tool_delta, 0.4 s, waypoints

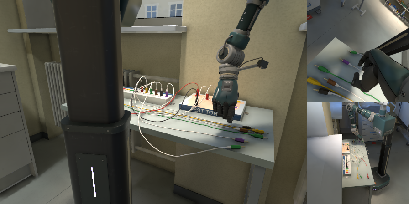R 271 272 614, 18 98 11, -45 19 -87, 10, tips 17 29 107, 17 64 108, 6 43 74, -10 40 66, -21 39 59. Base. Camera 338, 0 32 95, 100 -1 0

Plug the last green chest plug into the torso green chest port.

R512536502494515488501t499500500i500500500m500500500l500500500 B500500500
